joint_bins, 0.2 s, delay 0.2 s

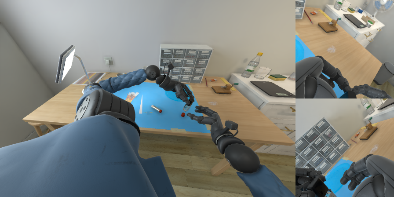R joints 75 -6 -83 83 -152 24 -60, 465 324 127, -35 90 -24, 94 34 -10, 53, tips 17 12 124, 27 82 125, 6 82 125, -13 40 67. L joints -31 62 55 130 92 -53 69, 455 369 167, 25 -84 -49, -86 -42 28, 9, tips 16 -28 123, 25 -62 125, 6 -45 63, -14 -43 56. Torso joints 201. Camera 151 84 472, 24 74 -62, 95 -31 0

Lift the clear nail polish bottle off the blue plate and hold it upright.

128 128 128 129 128 129 128 143 128 128 128 128 128 128 128 128 128 128 128 128 128 128 128 128 128 128 128 0 128 128 128 128 128 128 128 128 128 128 128 128 128
